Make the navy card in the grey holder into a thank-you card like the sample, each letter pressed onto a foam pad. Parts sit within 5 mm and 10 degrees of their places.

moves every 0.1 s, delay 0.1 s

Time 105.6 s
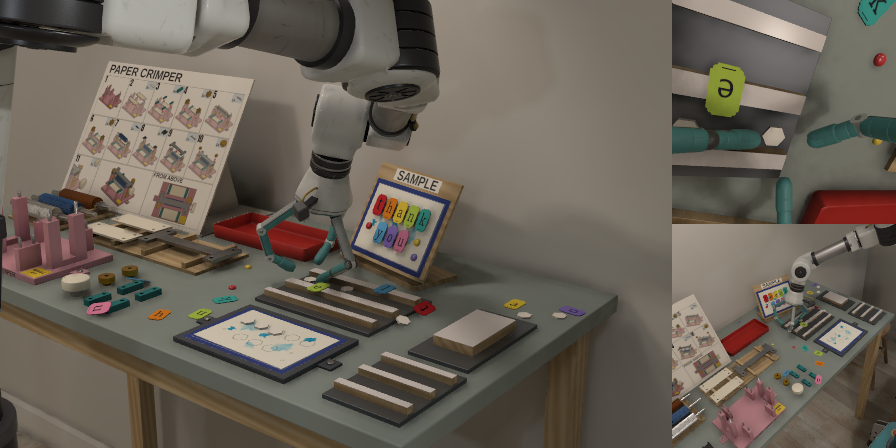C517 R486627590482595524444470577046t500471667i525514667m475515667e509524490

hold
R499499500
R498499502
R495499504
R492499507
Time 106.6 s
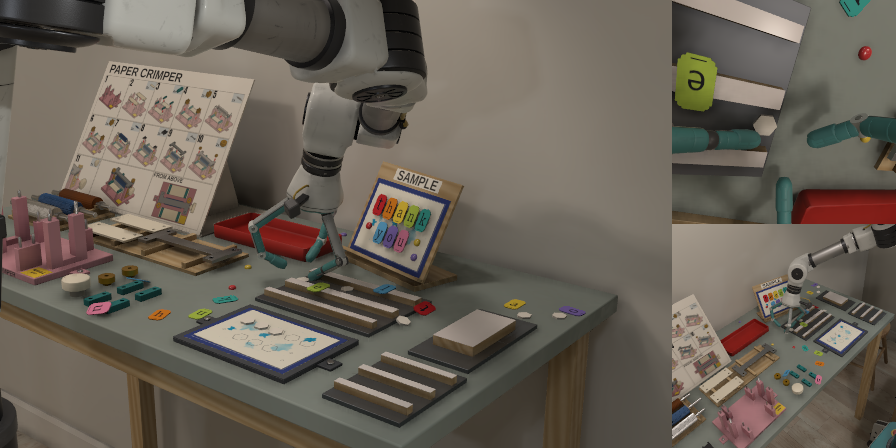C517 R483626594482595524444470577046t500471667i525514667m475515667e506524493

hold
hold
R499493499
R500488498499500499500t500502500i498499500m502499500
R499487495496496495500i498499499m502499499
R498491492491492491500t500504498i495497498m506497498
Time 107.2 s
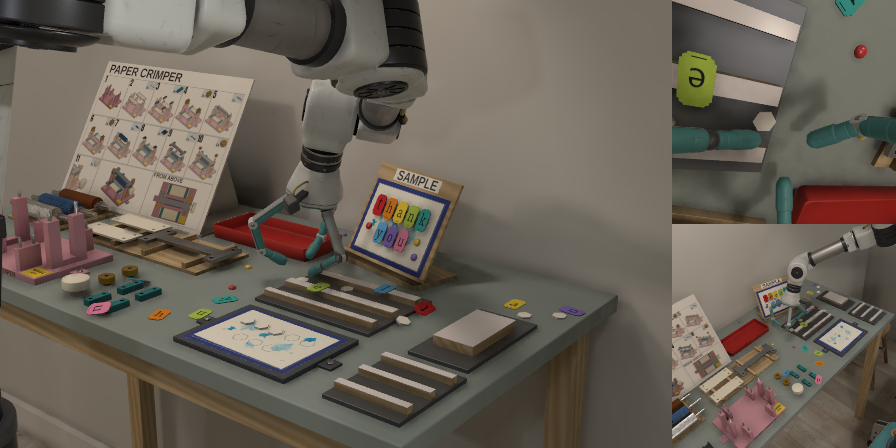C517 R483625593483596524444471577044t500472667i524514667m476514667e506524493

R495494490486487486500t500501500i499500500m501500500
R495495488483484484500t500503499i496498499m503498499
R496495488483484485500t500500501i501500501m499500501
R497495490486487488500t500500501i501500501m499500501
R498496493490491492500
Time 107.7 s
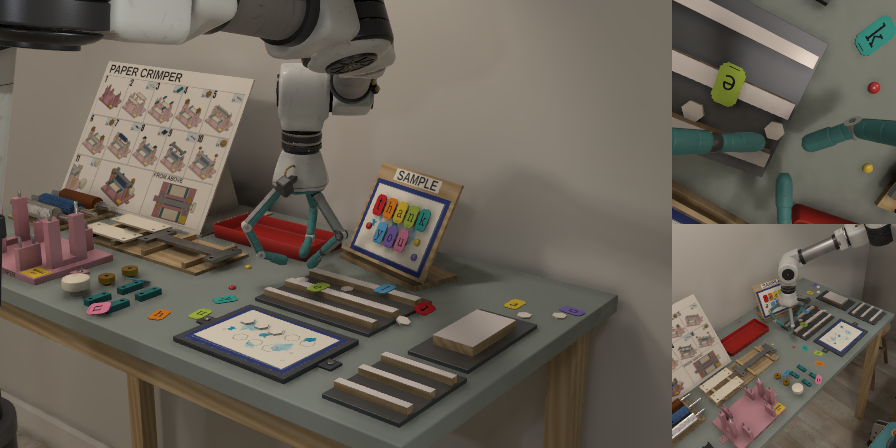C517 R483623588498600503427496568037t500475667i521512666m479512667e497518502

hold
hold
R499499499500500499500
hold
hold
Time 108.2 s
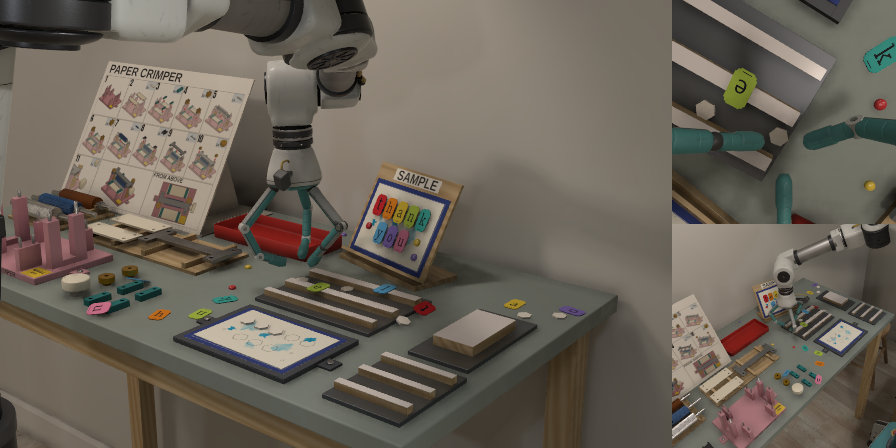C517 R483622586503600497423505564039t500474667i522513667m478513667e492518505

hold
R499506499
R499513499500501500500
R499518499
R498516499
R498511500
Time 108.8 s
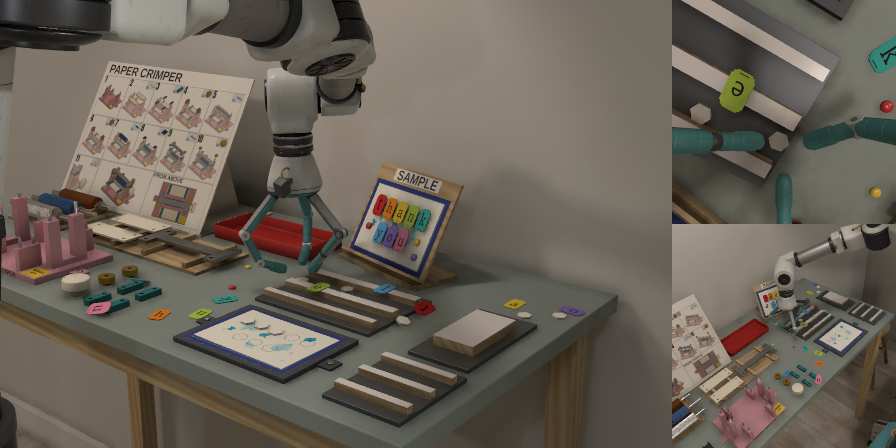C517 R483626586503600497424505565039t500474667i522513667m478513667e491520505

R498507499
R499504499
hold
hold
Rt500502500i498499500m502499500
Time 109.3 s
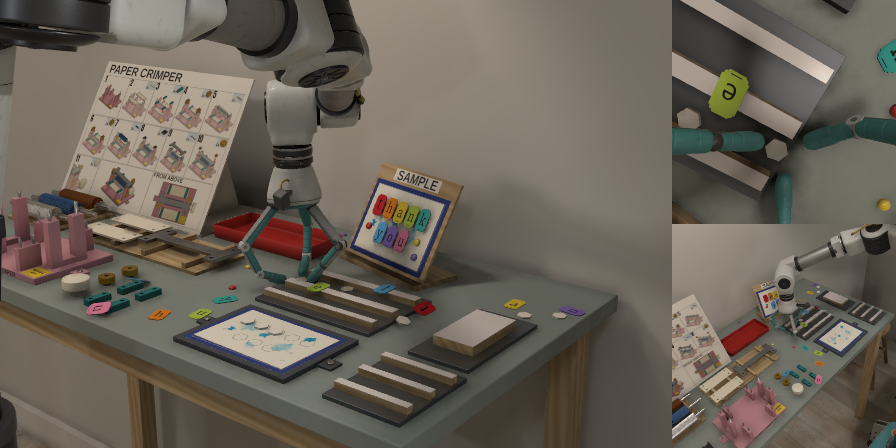C517 R483629586503600497424504565039t500474667i522513667m478513667e489522506

Rt500505500i496498500m504498500
Ri496498500
Rt500505500i496498500m504498500
Rt500505500i496498500m504498500
Rt500505500i496498500m504497500
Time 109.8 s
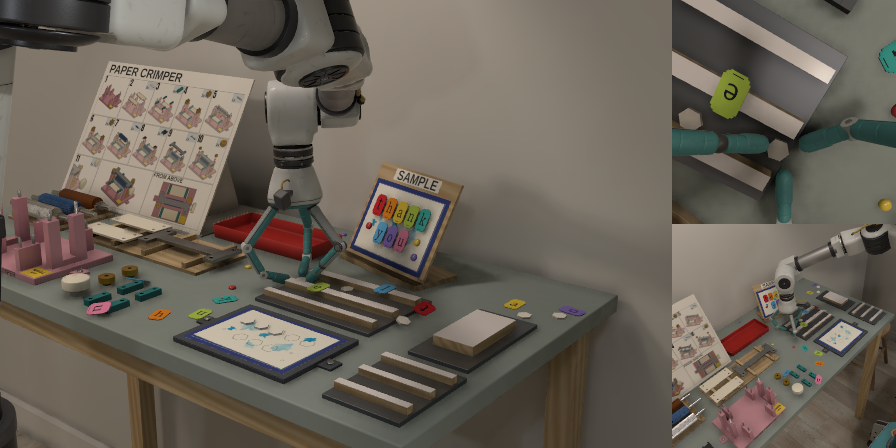C517 R483629586504600497424505565029t500479667i518510667m482511667e489522506

Rt500505500i496498500m504497500
Rt500504500i496498500m504497500
Rt500504501i496498501m504497500
Rt500504500i501500500m501500499
Rt500505500i501500500
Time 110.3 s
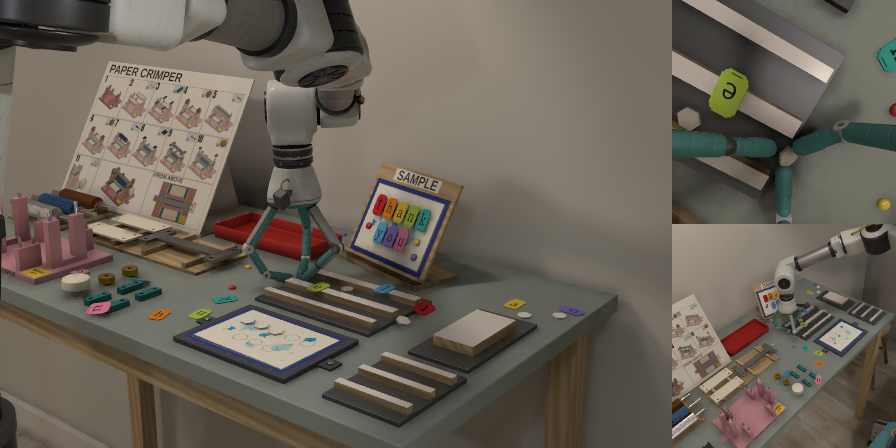C517 R483629586503600497424504565018t500486667i513508668m486508668e489522506

Rt500505500
Rt500505500m500499500
R498500500t500505500
Rt500505500
Rt500504501
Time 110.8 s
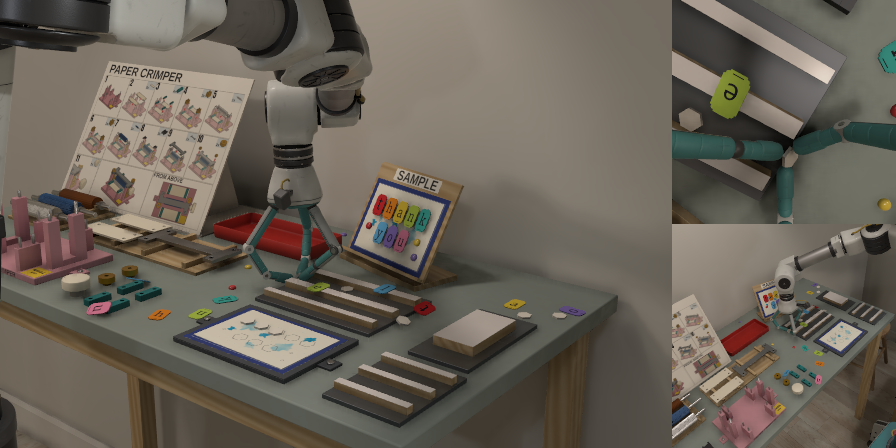C517 R483629586503600497424504565014t500493667i514508668m486509668e489522506

Rt500502499i496498498m504497498
Rt500504497i492496496m508494496
Rt500507495i489494495m511492494
hold
Rt500505498i494496498m506496498
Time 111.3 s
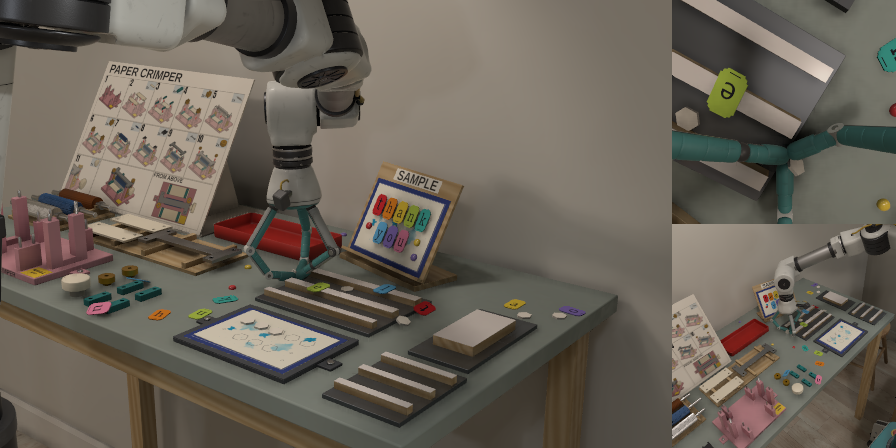C517 R483630586503600497424505565000t500499665i508505665m492505665e489523506

Rt500504499m504498499
Rt500503500i496497499m503499500
Rm503499499
Rt500504498i495497498m504498498
Rt500497500i498498500m501500500
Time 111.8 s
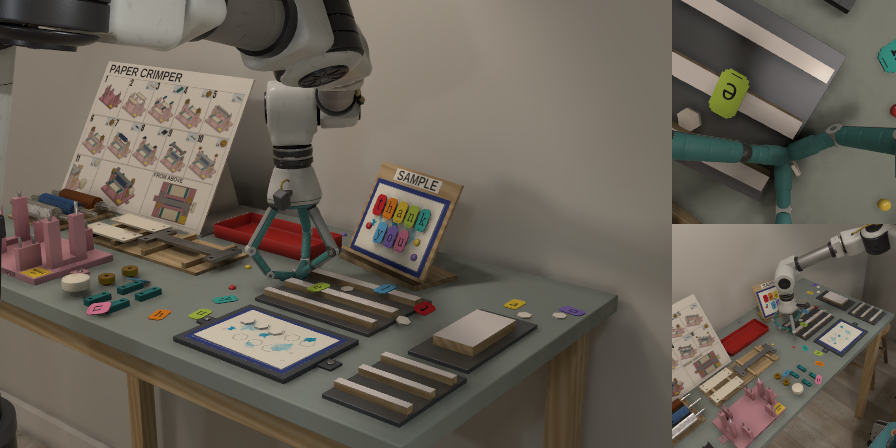C517 R483629586503600497424504565000t500500666i507505666m493503666e489522506

Rt500495501i501500501m499501501
Rt500489502i506503501m494504502
Rt500486502i513508501m489507502
Rt500482501i516509501m483511502
R499499500t500479500i515509506m479513504
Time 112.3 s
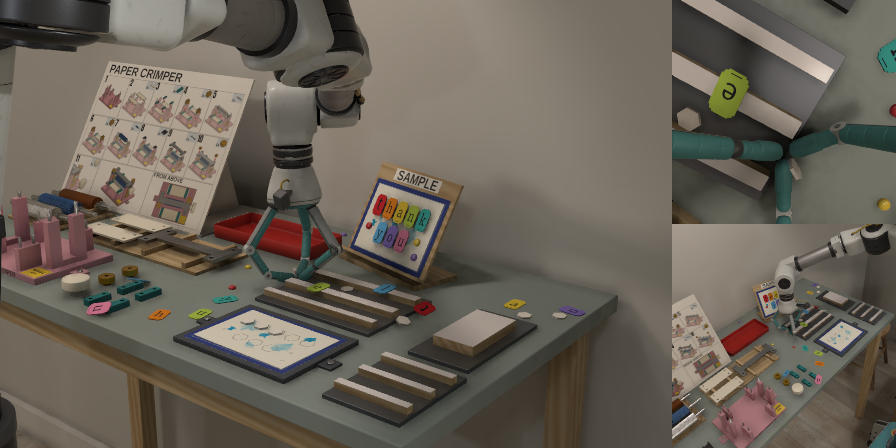C517 R483629586503600497424504565014t500489667i513508667m488506667e489522506

Rt500480500i508505503m481511504
Rt500485500i502501499m487508504
Rt500498500i498499496
Rt500501500m499501501
Rm501499501
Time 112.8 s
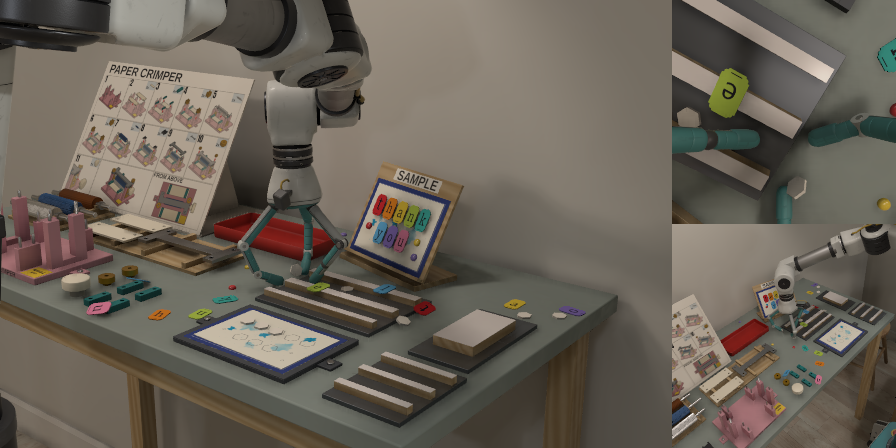C517 R483629586503600497424504565055t500470667i526515668m464521672e489522506

Rm503498501
Rm504497501
Rm505497501
R499499499m505497500
R499496499m505497500
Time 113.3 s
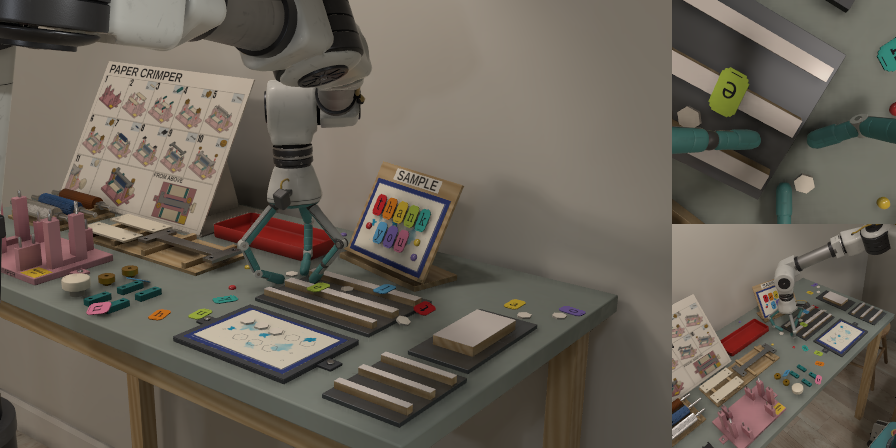C517 R483629586503600497424504565051t500471667i525515668m468519672e489522506

R499491499t500502501i498498500m505497496
R498482499t500503500m505497495
R498477499t500503500m504498496
R498481499m503498499
R498488500t500503499i496498499m502499499
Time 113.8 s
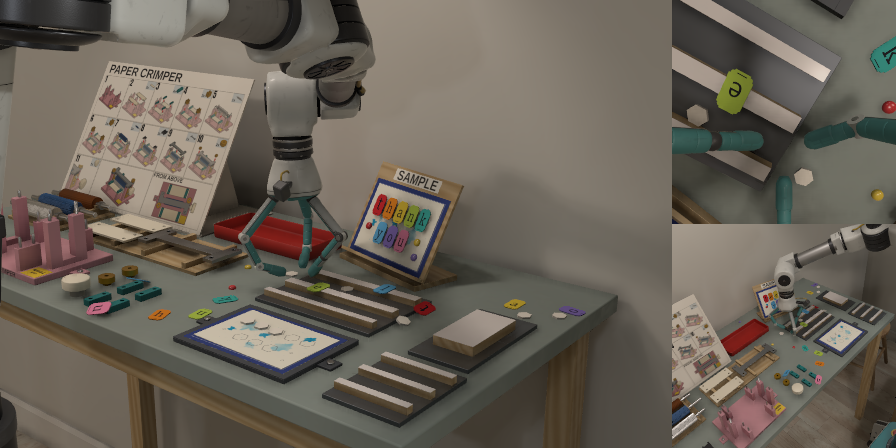C517 R483625586504600497424504565041t500473667i523513667m476514668e491519505

Rt500500501i499500500m501499500
Rt500499500
hold
hold
R497499504500488500500t500505500i496498500m504498500
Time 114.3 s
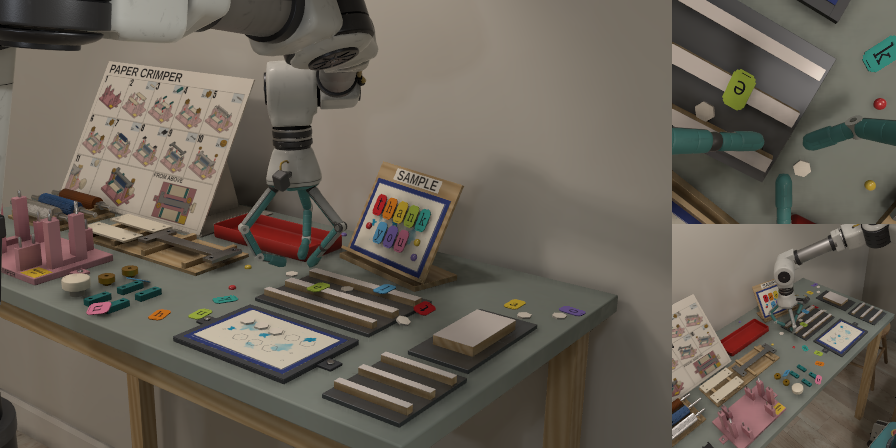C517 R483622586503600497424504565039t500474667i522513667m478513668e492517505

R496499510500474500500
R493499517500457499500i496497500m504498500
R491499522500446499500i498499499m502499499
R491501521500446499500t500504498i495497498m505497498
R493502517500453500500t500501500i499499500m501499500
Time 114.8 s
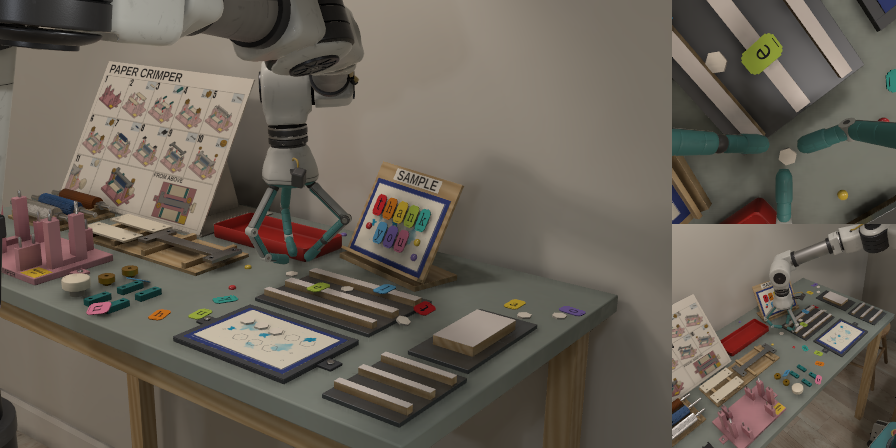C517 R481622592504600499403505523028t500479667i517510667m482510667e487520508

R495502510500469500500t500504499i496498499m504498499
R498501505t500500501i502501501m499501501
Ri502501501
hold
hold
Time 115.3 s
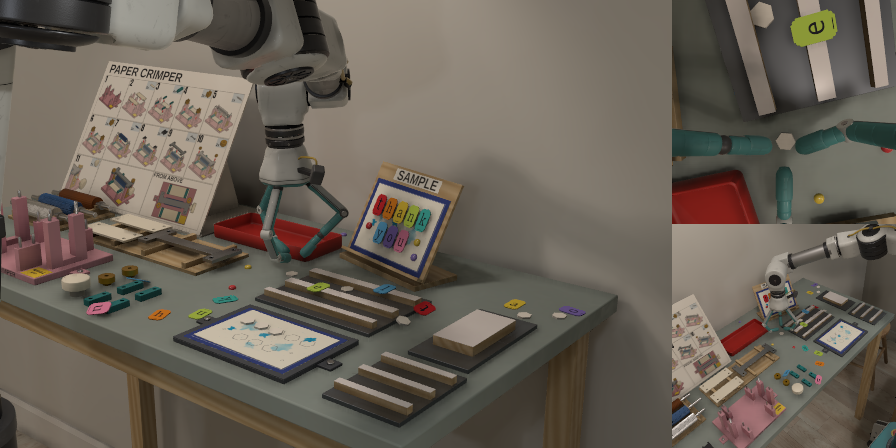C517 R480623596504600500401504488024t500481667i516509667m484509667e480523510

R498499499
hold
hold
hold
R498499498
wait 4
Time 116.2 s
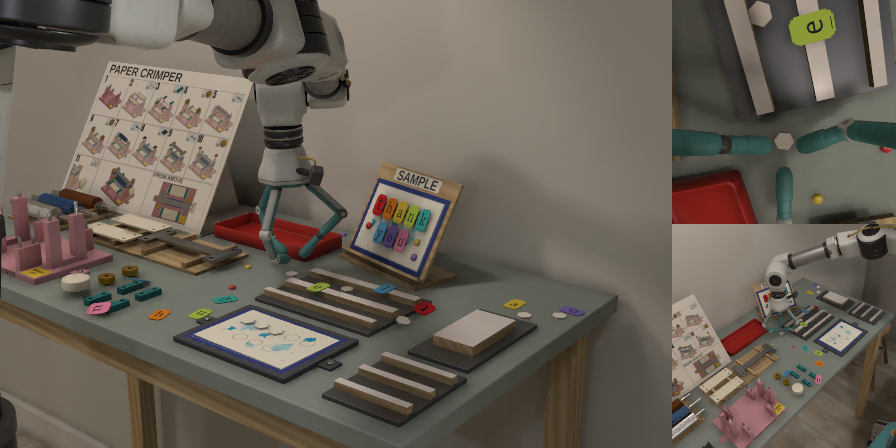C517 R480624595504600500401504488025t500481667i517509667m484510667e481523510

R500506499500499499500
R500514499500498499500
R499518499
R498516499
R498511499
R499508499
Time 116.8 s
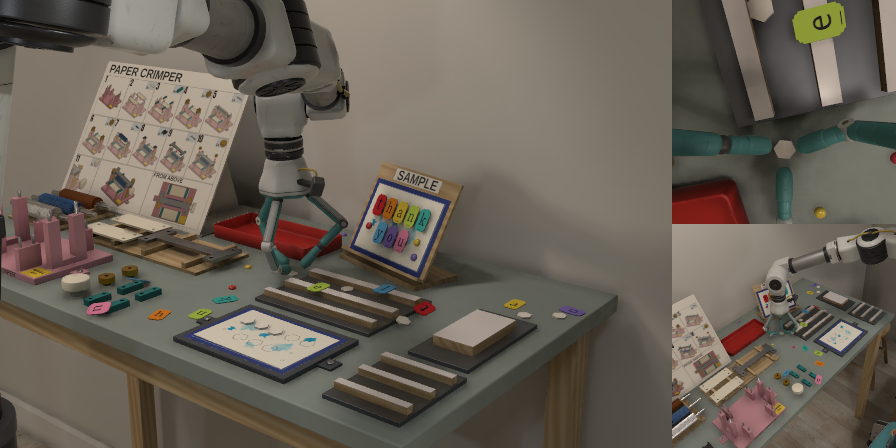C517 R480628596505600500401505487025t500481667i517509667m484510667e477526510

hold
hold
hold
Rt500502500i498499500m502499500
Rt500504500i496498500m504498500
Rt500504500
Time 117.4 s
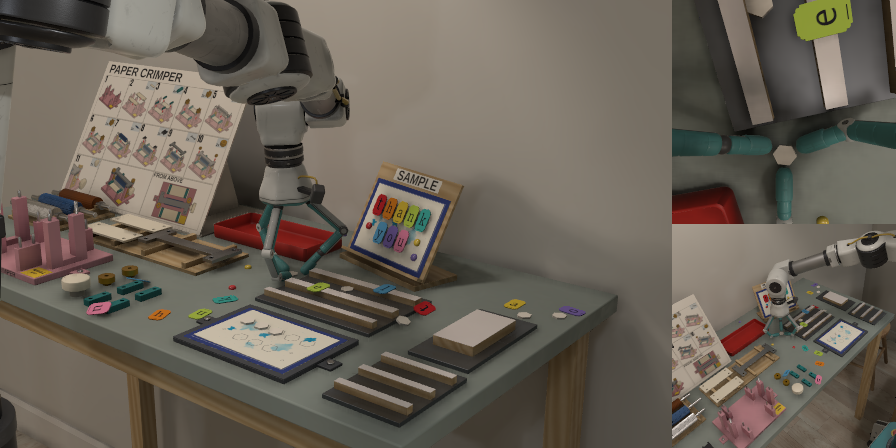C517 R480631596505600500401505487024t500482667i516509667m484509667e476528510

Rt500504500i496498500m504498500
Rt500504501i496498501m504497501
Rt500504501i496498501
Rt500500499i499499499m501499499
Rt500503497i495497496m505497496
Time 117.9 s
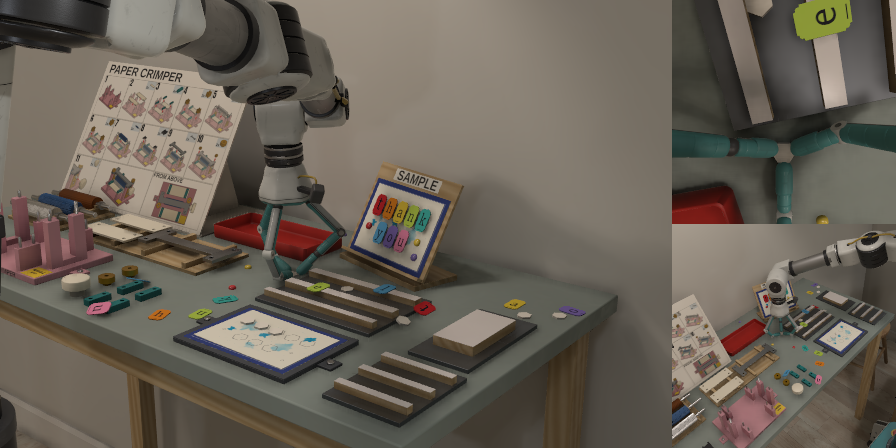C517 R480630596505600501401505487013t500488668i512506668m489507668e476528511

Rm504498496
Ri496498498m504498498
hold
Rt500503499i495498498m505497498
Rt500504498i494497497m506497497
hold
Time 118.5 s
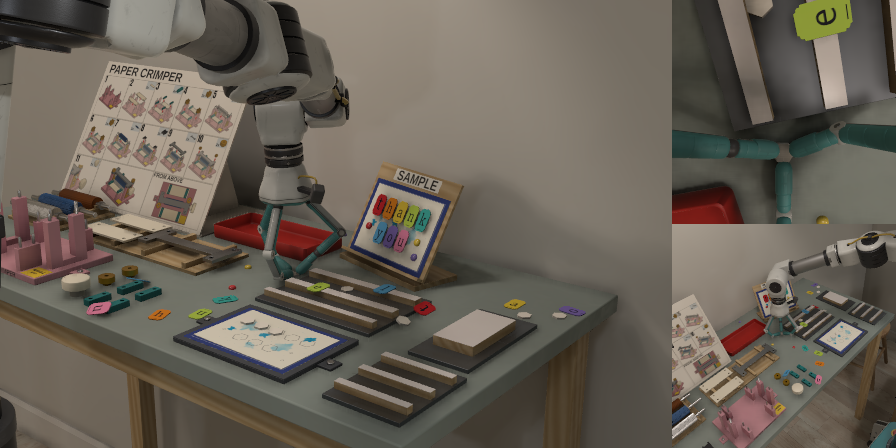C517 R480631596505600500401505487011t500489666i511506667m489506667e476528510

Rt500505497i493496496m507496496
R498498499
R498494499t500506497i492495496m508495496
R499488493500496500500
R500481482500489500500
R501478468500479500500e558464479
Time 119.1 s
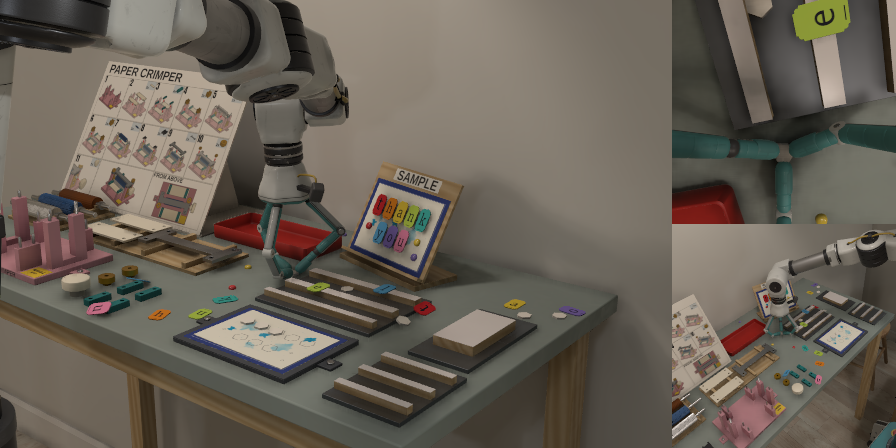C517 R480630595505600500401505486011t500489666i511506667m490506667e477527510

R501482452500466501500
R501488439500454501500
R501494429499445501500
R501496424499440500500
R500498422499437500500
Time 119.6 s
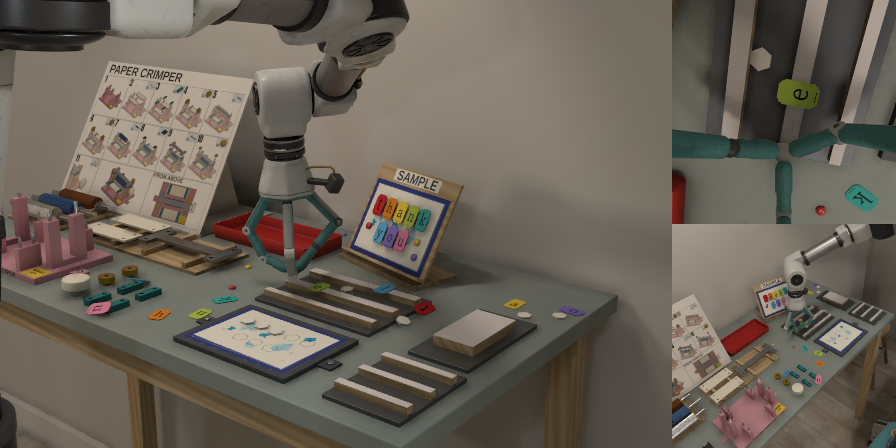C517 R481624577505600504419506441011t500489666i510506667m490506667e504512498

R500499421499436500500
R499500422498436500500e540485450
R500500424498438500500e535486451
R500502432498446500500e528489457
R500504444499456501500
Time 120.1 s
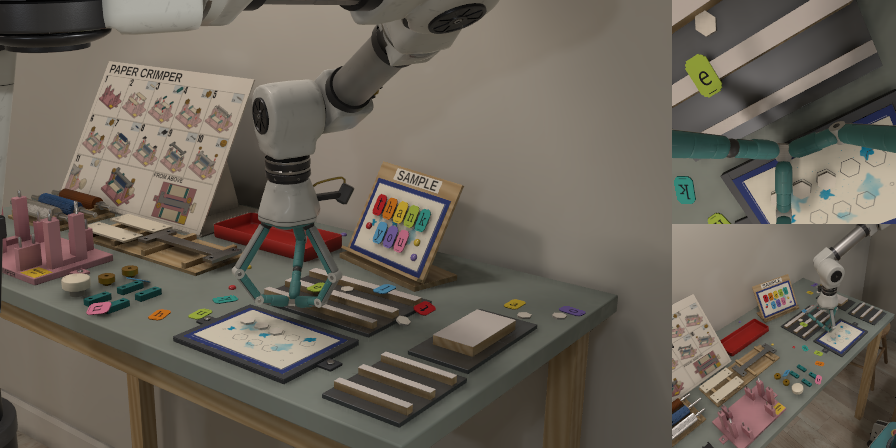C517 R483624546501600506495506400011t500489666i510506667m490506667e523504478

R499504463499471500500
hold
hold
R498499498499499500500
hold
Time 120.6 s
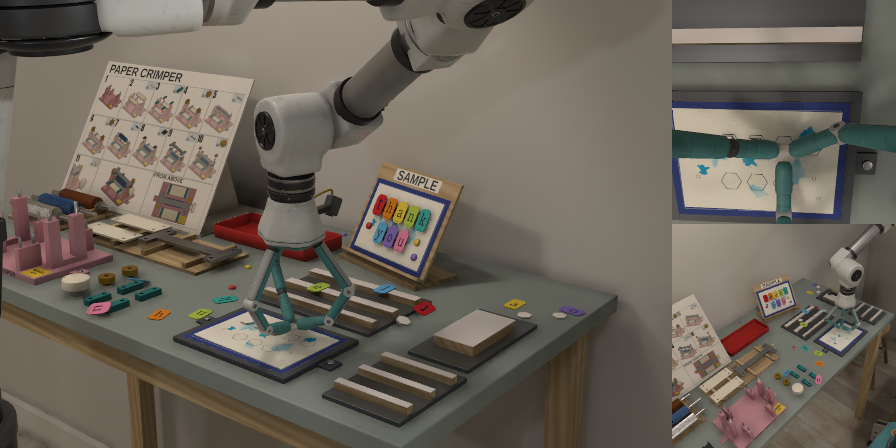C517 R483625531499600505535505407011t500489666i510506667m490506667e528503468

hold
R499503500
R499507500499500500500
R499508500
R499507500
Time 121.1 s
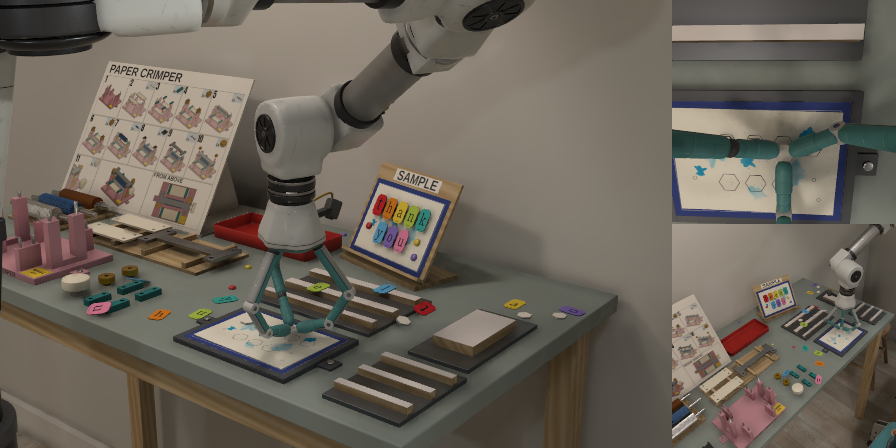C517 R483626530499600504535504407011t500489666i510506667m490506667e528503469

R499505500
R498504500
hold
Rt500505497i494496497m505496497
Rt500502499i498499499m502499499
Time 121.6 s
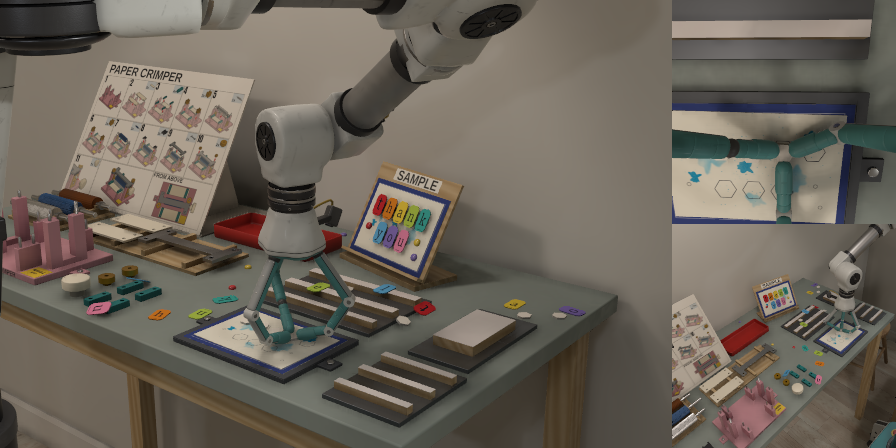C517 R483628530499600504536504407011t500489666i510506667m490506667e528505469

R499498500t500499500i501500500m499500500
Rt500498500i501501500m499501500
Rt500497500i502501500m498501500
Ri502502500m498502500
Rt500498501i502501500m498501500
hold
Rt500499501i501501501m499500501
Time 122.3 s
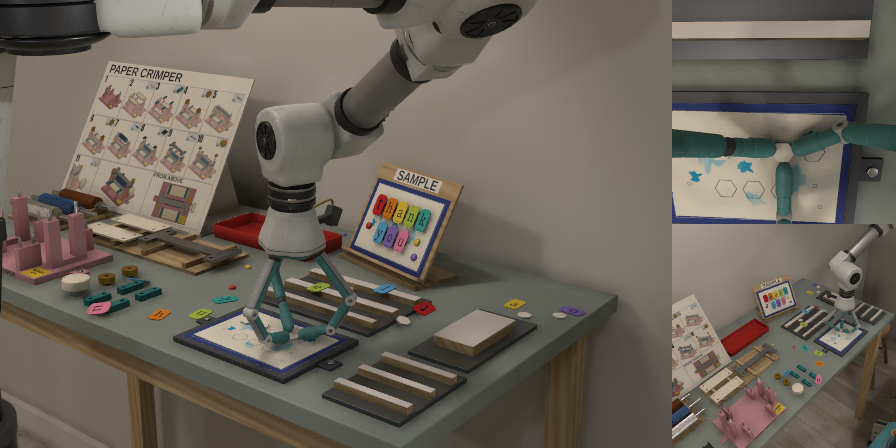C517 R483628530499600504536504407018t500485667i513507667m487507667e528505469

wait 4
R499496501
R499494501t500502501i497498500m503499500
R499493500t500505501i496497500m505498500
Rt500505500i496497500m505498500
Rt500501499i498499499m501499499
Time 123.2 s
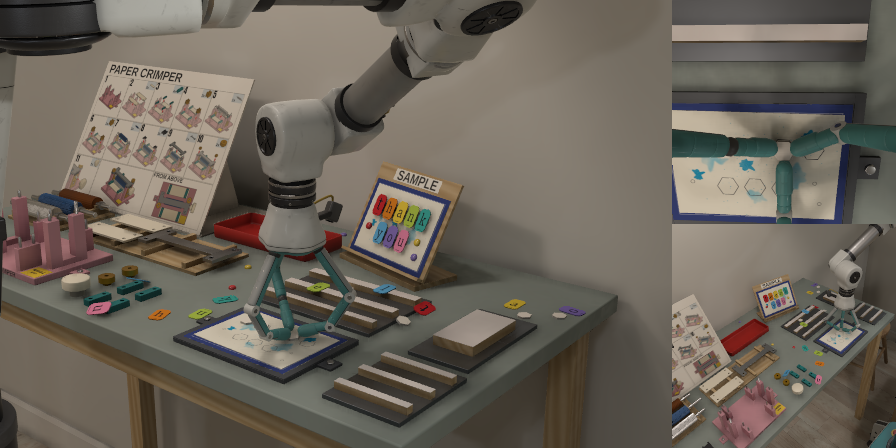C517 R483627531499600504536504407011t500488668i511506668m490506668e528504469

R499500500t500504497i495498497m504497497
R499501500t500502499i498499499m501499499
R499502500t500504498i496498498m504497498
R499503500t500505498i494496497m506496497
R499504500t500499502i501501502m499501502
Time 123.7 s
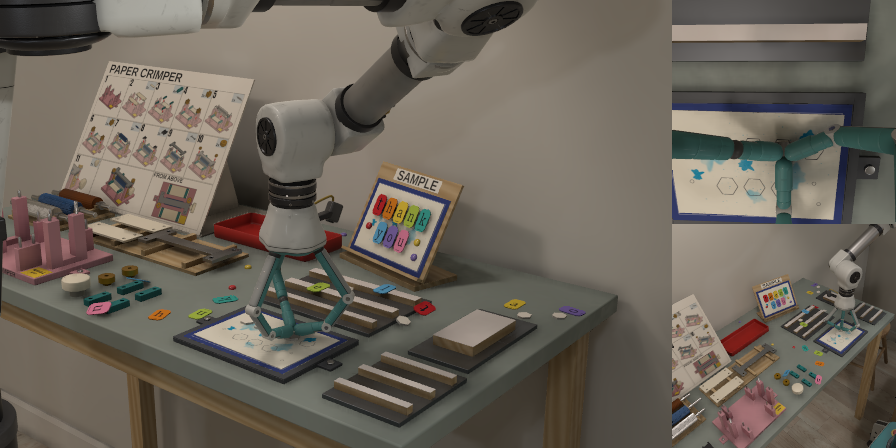C517 R483627531499600504535504407001t500493665i506503665m494503665e528504469

R499504500
R499503500m498502502
hold
hold
R499499500t500497502i502501501
R499495499500500500500m498501501
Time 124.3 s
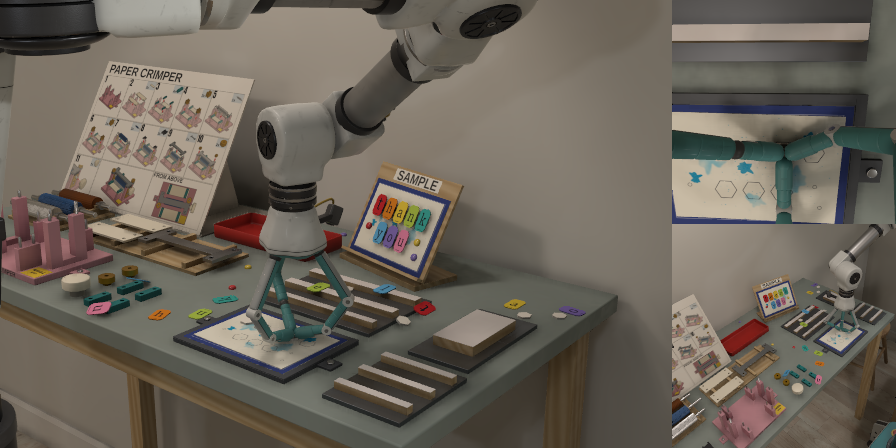C517 R483628531499600504536504407002t500493666i506504667m493504667e528505469

R499490499m498501502
R498487500t500498502m499500501
R498488500t500501500
Ri500499500m501500499
Rt500501499
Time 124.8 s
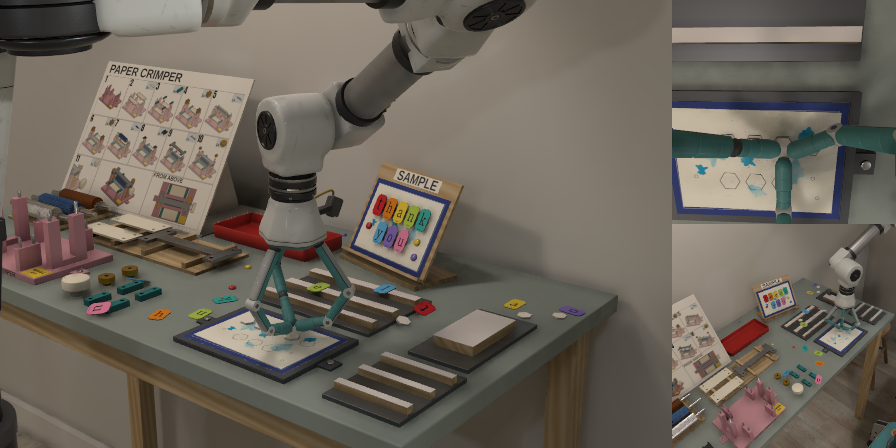C517 R483625531498600504536504407006t500490668i508505668m491505668e528503468

hold
hold
R499495500
R499491502500502500500t500497500i502502500m498501500
R503488509501512501500t500492500i507505500m493504500
R506488518502525502500t500487500i511507500m488507500e501496498
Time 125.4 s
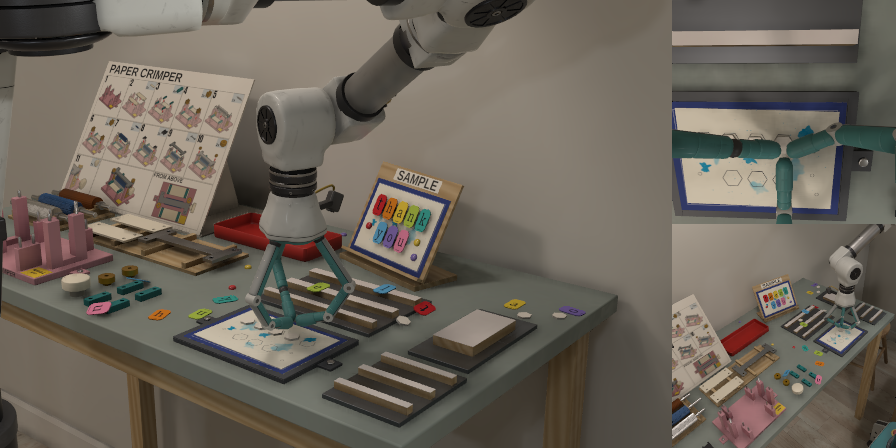C517 R483623531498600504534505406009t500489668i509505667m491505667e528502468

R509490526503541504500t500484500i514508500m485508500e500499500
R511493531504552505500t500488500i511506500m489506500
R511497533504558506500
R512498533504561507500
R512498533503562509500
